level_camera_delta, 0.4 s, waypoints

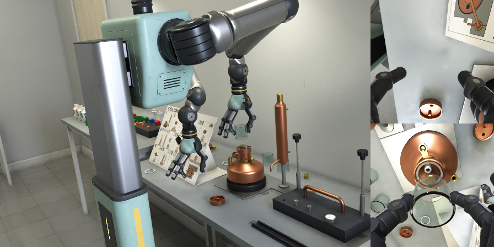R 173 440 1465, -3 100 -2, -93 -3 -36, 44, tips 0 -32 145, 23 78 145, 0 30 146, -23 81 144. L -32 589 1456, -1 100 -1, 86 2 51, 66, tips 0 43 145, 23 -102 129, 0 -41 146, -23 -102 129. Base. Camera 674, -3 26 97, 99 11 0

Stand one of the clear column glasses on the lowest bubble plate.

R505533491501500501485t500511498i500500500m500484496r500500500 L500500500500500500501t500500500i500500500m500500500r500500500 B500500500
